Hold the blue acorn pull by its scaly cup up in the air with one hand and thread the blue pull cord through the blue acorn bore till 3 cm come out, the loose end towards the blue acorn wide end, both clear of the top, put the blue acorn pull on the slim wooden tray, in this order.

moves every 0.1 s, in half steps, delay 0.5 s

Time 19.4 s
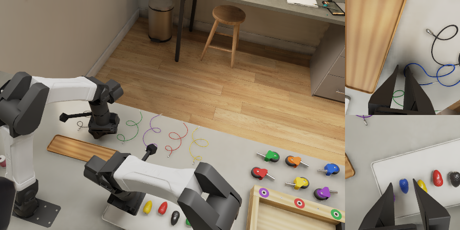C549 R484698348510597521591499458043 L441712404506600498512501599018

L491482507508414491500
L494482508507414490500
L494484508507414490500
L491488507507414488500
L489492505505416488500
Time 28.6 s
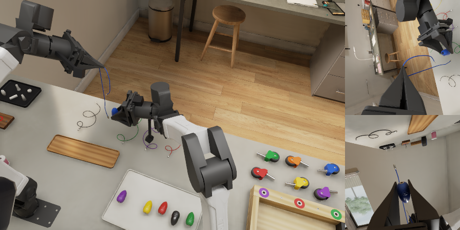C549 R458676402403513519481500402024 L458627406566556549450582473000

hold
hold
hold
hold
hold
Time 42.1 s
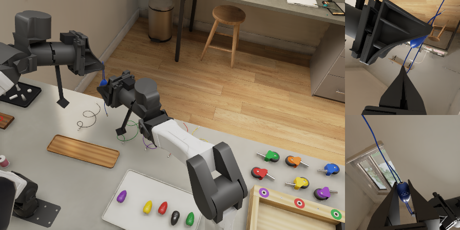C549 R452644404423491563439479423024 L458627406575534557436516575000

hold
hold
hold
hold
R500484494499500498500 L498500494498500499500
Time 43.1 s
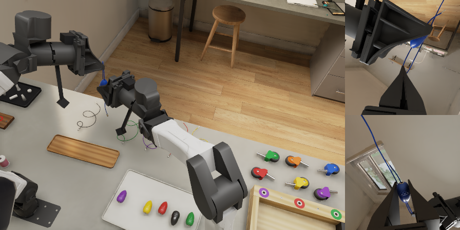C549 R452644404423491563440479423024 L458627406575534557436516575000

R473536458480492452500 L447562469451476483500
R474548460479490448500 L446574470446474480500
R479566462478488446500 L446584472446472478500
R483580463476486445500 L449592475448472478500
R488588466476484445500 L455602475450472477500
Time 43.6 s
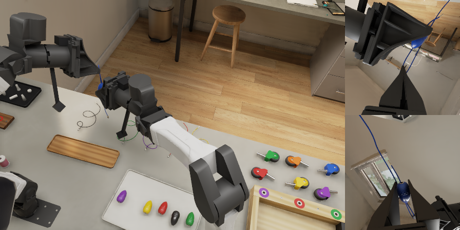C549 R449648400422510562437482424024 L453630402573539557432531566000

R491590469479482448500 L463606479452472478500
R496590472480480454500 L472610483456474477500
R498590478482480457500 L477612486460474478500
R499594484482480459500 L481614485463476479500
R501596487485480461500 L483614484465476481500
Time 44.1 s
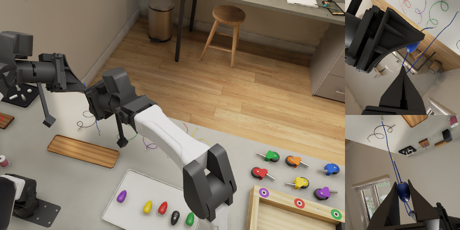C549 R444663390431554548440494421024 L441649396568550553429564530000

R503592489486482465500 L485606485470478482500
R504582491487484468500 L490598486472480483500
R503570495488486474500 L491582492477484486500
R501556498490488480500 L493568496482488488500
R499542498492490486500 L496552499487490491500
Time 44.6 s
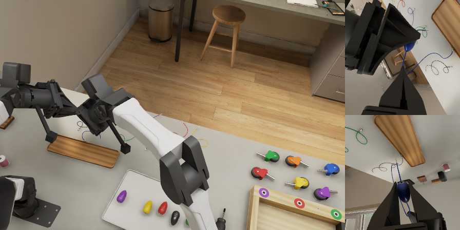C549 R444681386445578531450499414024 L436671393566556550436577499000

R499530498495494491500 L497538497490494493500
R500518500
hold
L500504500
hold
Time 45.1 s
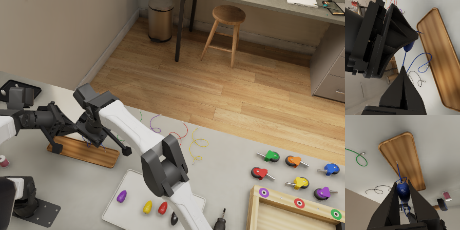C549 R445697384460590518459500409024 L434689392566557549446581477000

hold
hold
hold
hold
hold
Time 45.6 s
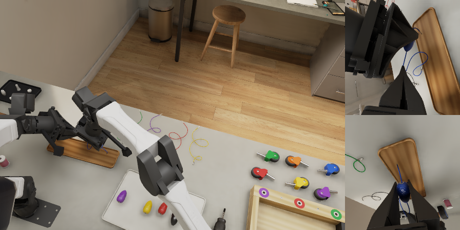C549 R445700384462591516461500408024 L433692392566557548448581474000

hold
hold
hold
hold
hold
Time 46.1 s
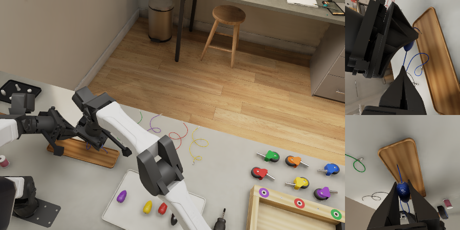C549 R445700384462591516461500408024 L433692392566557548448581474000

hold
hold
hold
hold
hold
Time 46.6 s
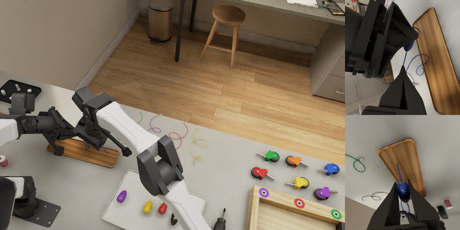C549 R445700384462591516461500408024 L433692392566557548448581474000

hold
hold
hold
hold
hold
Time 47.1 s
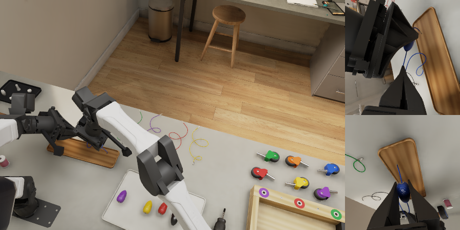C549 R445700384462591516461500408024 L433692392566557548448581474000

hold
hold
L499502498498498499516
hold
hold
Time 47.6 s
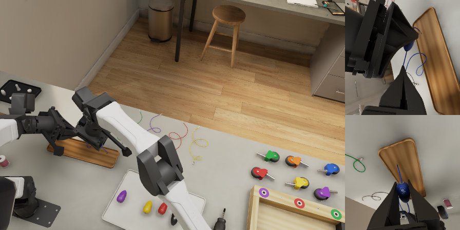C549 R445700384462591516461500408024 L433692392566557548448581474000

hold
hold
hold
hold
L491498492499500498503
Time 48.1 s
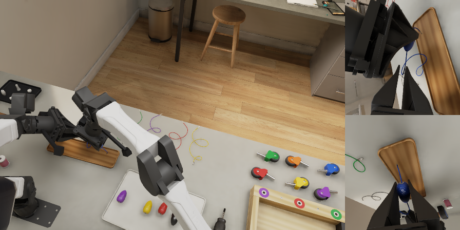C549 R445700384462591516461500408024 L433692392566558548449581473016

L481490485499500498507
R494502500 L465476471
R487504499502498501500 L447460459500500500505
R475510501504498505500 L434446452
R465516500505500509500 L430440445
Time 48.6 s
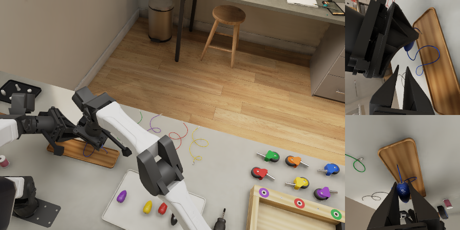C549 R445700384462591516461500408024 L433692392566557548449582473016

R462524498505500509500 L441446448
R463530496503500510500 L455456459
R468532497502500506500 L472470475
R472534498501500502500 L484484488500500500503
R479536498499500498500
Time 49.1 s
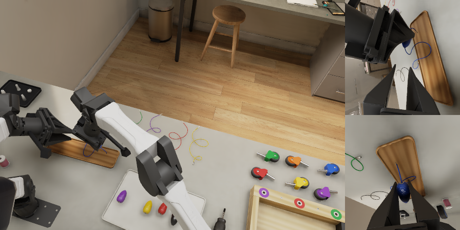C549 R442701384460590517461500408024 L423686385566558548449581472028

R485534500496500495500
R490526501 L499496502502500499500
R494518502499500496500
hold
hold
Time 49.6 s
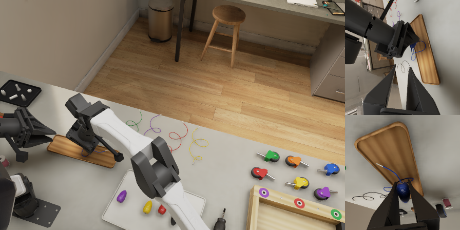C549 R436707383457588518461500408024 L416679378566558548449581473031

hold
R499518498
R499520498499500496510
R499520496499500496506
hold
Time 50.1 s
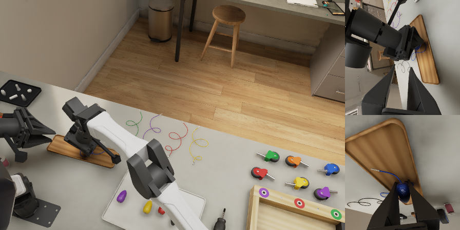C549 R434710384458589518461500408024 L416679377566558548449581473031

hold
R501520496497500497508
hold
hold
hold
hold
